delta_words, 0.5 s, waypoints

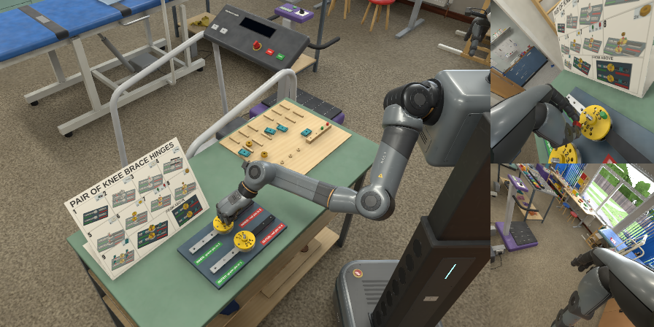R 821 667 1303, 1 100 0, 34 0 94, 96, tips 17 -13 122, 29 106 123, 6 107 125, -18 107 121. L -55 1047 804, -3 100 -1, 88 3 47, 0, tips 17 -34 123, 24 -56 125, 6 -45 63, -14 -43 56. Base. Camera 1142, 0 70 72, 100 0 0

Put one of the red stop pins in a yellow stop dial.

R right 0 L right 1 down 3 away 1 tipaway 0 open 1t502490497i499510496m500500500r500500500 B500500500
